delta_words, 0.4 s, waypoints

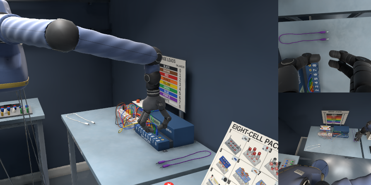R 65 531 1308, 4 100 -1, -95 3 -31, 22, tips 0 -23 159, 15 22 160, -15 22 160. Base. Camera 690, -1 25 97, 100 2 0

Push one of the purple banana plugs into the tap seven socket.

R right 4 down 20 near 17 tipnear 5 ccw 39 tipleft 4 close 1i500501500m500501501 B500500501
